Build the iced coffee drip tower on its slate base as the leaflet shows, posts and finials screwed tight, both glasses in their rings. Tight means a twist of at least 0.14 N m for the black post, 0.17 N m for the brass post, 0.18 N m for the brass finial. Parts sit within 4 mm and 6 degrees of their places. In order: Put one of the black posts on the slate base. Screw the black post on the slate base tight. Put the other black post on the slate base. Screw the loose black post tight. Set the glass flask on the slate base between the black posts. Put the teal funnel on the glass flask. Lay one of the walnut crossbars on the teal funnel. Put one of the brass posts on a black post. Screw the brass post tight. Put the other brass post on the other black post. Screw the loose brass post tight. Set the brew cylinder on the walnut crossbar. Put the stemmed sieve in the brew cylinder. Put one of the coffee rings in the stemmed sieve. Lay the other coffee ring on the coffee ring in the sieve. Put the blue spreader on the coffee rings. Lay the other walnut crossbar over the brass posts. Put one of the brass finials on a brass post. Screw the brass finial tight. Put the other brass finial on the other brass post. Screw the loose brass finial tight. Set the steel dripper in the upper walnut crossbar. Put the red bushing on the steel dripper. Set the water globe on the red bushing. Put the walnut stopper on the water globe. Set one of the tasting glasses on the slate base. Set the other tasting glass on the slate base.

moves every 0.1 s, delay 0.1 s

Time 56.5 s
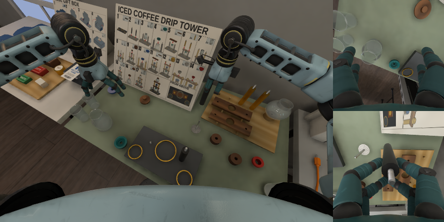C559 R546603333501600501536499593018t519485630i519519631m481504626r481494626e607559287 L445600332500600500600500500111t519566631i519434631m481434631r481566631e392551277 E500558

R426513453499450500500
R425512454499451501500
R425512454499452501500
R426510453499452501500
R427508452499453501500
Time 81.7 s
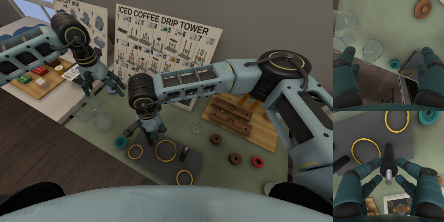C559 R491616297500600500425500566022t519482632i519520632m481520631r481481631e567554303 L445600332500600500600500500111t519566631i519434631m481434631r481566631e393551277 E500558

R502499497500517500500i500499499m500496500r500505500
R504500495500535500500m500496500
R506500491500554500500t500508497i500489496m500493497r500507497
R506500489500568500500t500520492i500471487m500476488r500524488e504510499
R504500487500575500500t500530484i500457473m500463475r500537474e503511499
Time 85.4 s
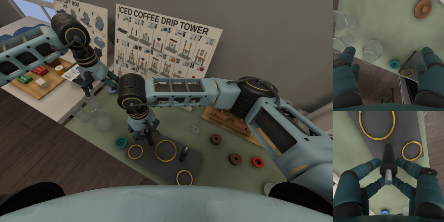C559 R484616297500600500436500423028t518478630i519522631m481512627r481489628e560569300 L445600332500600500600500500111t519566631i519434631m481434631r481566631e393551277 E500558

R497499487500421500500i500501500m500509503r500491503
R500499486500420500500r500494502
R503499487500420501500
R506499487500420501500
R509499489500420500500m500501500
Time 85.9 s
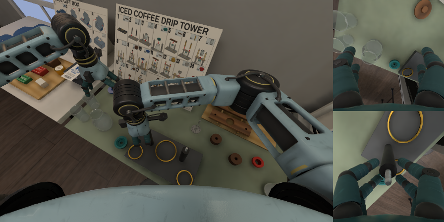C559 R483616292500600500538500408031t518477631i519524631m481522631r481478631e560564301 L445600332500600500600500500111t519566631i519434631m481434631r481566631e393551277 E500558

R510499491500420500500m500501500r500499500
R512499493500420500500
R513500496499420500500
R514500498500420500500
R513500501500420500500e512495501
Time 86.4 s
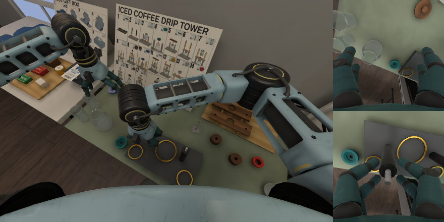C559 R487616289500600500600500493031t518477631i519524631m481523631r481477631e563560302 L445600332500600500600500500111t519566631i519434631m481434631r481566631e393551277 E500558

R513500503500420500500
R511499507500420500500
R510499509500420500500
R507499510500420500500
R505499511500420500500
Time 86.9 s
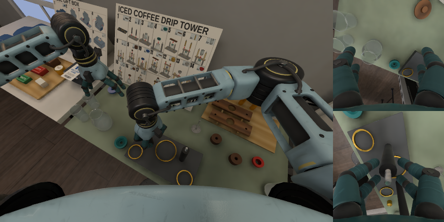C559 R492616292500600500550500587031t518477631i519524631m481523631r481477631e568557303 L445600332500600500600500500111t519566631i519434631m481434631r481566631e393551277 E500558

R502500511500420500500
R499500511500422500500
R497500510500431500500
R497499508500443500500
R498499504500463500500
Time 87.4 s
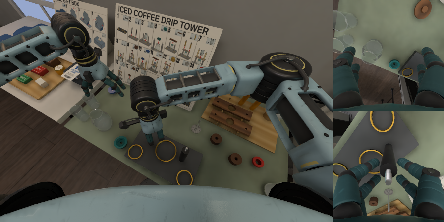C559 R492616296500600500449500586031t518477631i519524631m481523631r481477631e567555303 L445600332500600500600500500111t519566631i519434631m481434631r481566631e393551277 E500558

R499499502500480500500
hold
hold
hold
hold
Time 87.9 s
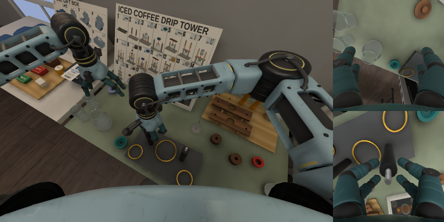C559 R491616297500600500430500571031t518477631i519524631m481523631r481477631e567555303 L445600332500600500600500500111t519566631i519434631m481434631r481566631e393551277 E500558

R501500498t501509500i500490500m500496500r500505500
hold
Rt500504500i500495500m500496500r500505500
R501500498500502500500t500498500i500501500m500496500r500505500
R502500497500513500500m500496500r500505500
R503500495500528500500m500496500
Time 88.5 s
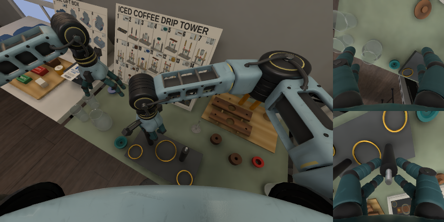C559 R491616297500600500431500572024t518481631i519520632m481518631r481483631e567555303 L445600332500600500600500500111t519566631i519434631m481434631r481566631e393551277 E500558

R505499492500548500500t500506498i500490496m500493497r500508497
R505499489500563500500t500519493i500471487m500476488r500525487
R504500487500574500500t500529485i500458473m500463475r500537474
R501499486500578500500t500530483i500455468m500465474r500534473
R498499486500580500500t500530483
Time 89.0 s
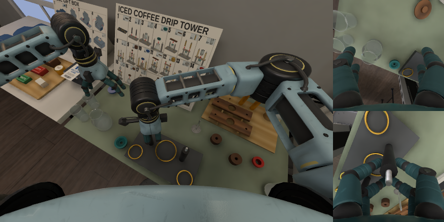C559 R492616294500600500497500600018t518484630i519518631m481506626r481496626e568556303 L445600332500600500600500500111t519566631i519434631m481434631r481566631e393551277 E500558

R496499487500580500500i500455467m500469476
R494499489500580500500r500530476
R492499491500580500500i500455468m500470477e491510499
R490499493500580500500e487513498
R489499495500580500500
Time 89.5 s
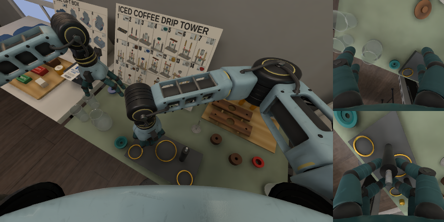C559 R489616290500600500593500537018t518484630i519517631m481505626r481496626e565560302 L445600332500600500600500500111t519566631i519434631m481434631r481566631e393551277 E500558

R489499498500580500500
R489499500501579500500
R491499502501569500500
R493499502501556500500
R496499501500535500500
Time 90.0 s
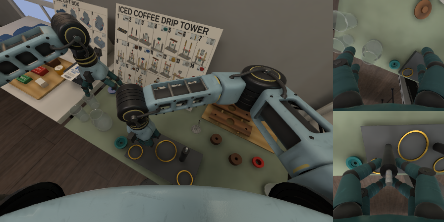C559 R485616290500600500585500447018t518484630i519517631m481505626r481496626e561563301 L445600332500600500600500500111t519566631i519434631m481434631r481566631e393551277 E500558

R499499500
R500499499500507500500
hold
hold
hold
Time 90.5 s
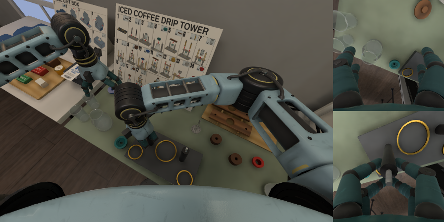C559 R484617291500600500570500428018t518484630i519517631m481505626r481496626e560564301 L445600332500600500600500500111t519566631i519434631m481434631r481566631e393551277 E500558

R500499499500506500500
R500499499500512500500
R499499500500517500500
R499499500500519501500
R499499501500520501500
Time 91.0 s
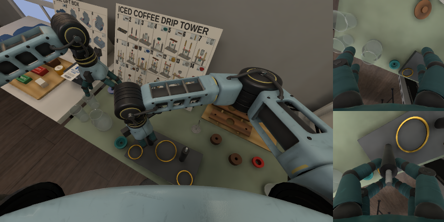C559 R484617291500600500558500418018t518484630i519517631m481505626r481496626e559564301 L445600332500600500600500500111t519566631i519434631m481434631r481566631e393551277 E500558

R499499501500520500500
R499499501500520500500
R499499501501520500500
R499499501501520500500
R500499501500520500500
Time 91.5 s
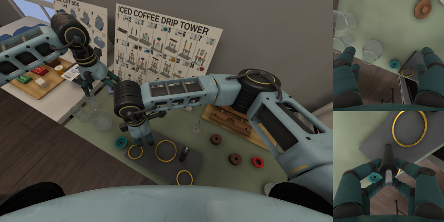C559 R483617292500600500536500407018t518484630i519517631m481505626r481496626e559565301 L445600332500600500600500500111t519566631i519434631m481434631r481566631e393551277 E500558

R500499501500520500500
R500499501500521500500
R500499501500521500500
R500499502500521500500
R500499501500520500500
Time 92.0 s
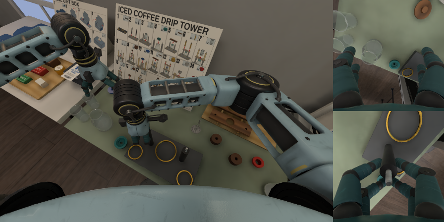C559 R483617293500600500508500400018t518483630i519517631m481505626r481496626e559566301 L445600332500600500600500500111t519566631i519434631m481434631r481566631e393551277 E500558

R501499501500519500500
R501499498500497500500
hold
hold
hold
